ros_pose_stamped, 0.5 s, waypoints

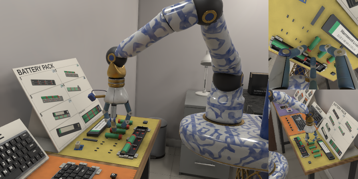R 466 163 52, -1 0 -100, 6 -100 0, 40, tips 0 -28 147, 24 14 147, -24 14 146. Camera 256 968 378, 17 -96 -22, -98 -18 3
pose: {position: {x: 0.4657, y: 0.1626, z: 0.0520}, orientation: {x: 1.000, y: 0.030, z: -0.003, w: 0.000}}
gripper: {position: 0.0397}
thumb: {thumb_x: 0.0000, thumb_y: -0.0283, thumb_z: 0.1468}
index: {index_x: 0.0241, index_y: 0.0140, index_z: 0.1467}
middle: {middle_x: -0.0239, middle_y: 0.0136, middle_z: 0.1465}

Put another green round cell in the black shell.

pose: {position: {x: 0.4703, y: 0.1603, z: 0.0443}, orientation: {x: 1.000, y: -0.026, z: 0.005, w: 0.001}}
index: {index_x: 0.0239, index_y: 0.0139, index_z: 0.1467}
middle: {middle_x: -0.0237, middle_y: 0.0134, middle_z: 0.1464}
